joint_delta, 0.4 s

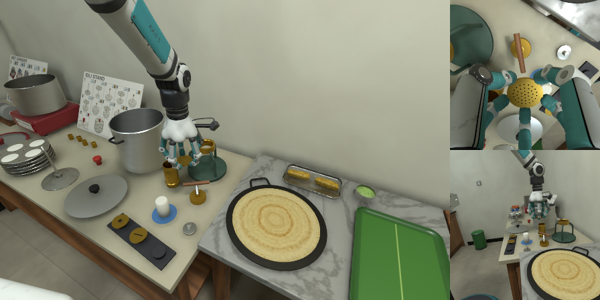R joints 5 41 99 0 41 -141, 607 -43 953, -1 0 -100, -73 68 1, 47, tips 0 -32 146, 31 -10 146, 19 26 146, -18 25 146, -30 -10 146. Torso joints 779. Base. Camera 104 -274 1383, 79 16 -59, 20 -98 0

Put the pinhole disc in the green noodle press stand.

R502625249500620455486t500504499i496502499m498498499r504496498l503502499
